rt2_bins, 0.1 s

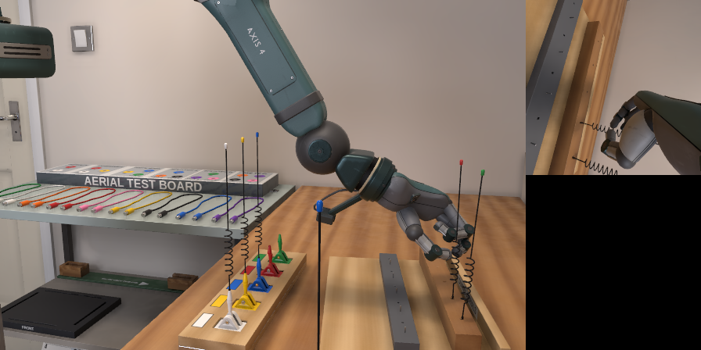R 182 -731 99, -40 -63 -67, 81 -58 5, 0, tips 18 34 106, 19 55 108, 7 43 71. Base. Camera -522 -756 342, 90 40 -19, 40 -92 -1

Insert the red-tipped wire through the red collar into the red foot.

0 128 128 131 128 128 128 254 128 128 128 128 128 128 128 128 127 128 128 128
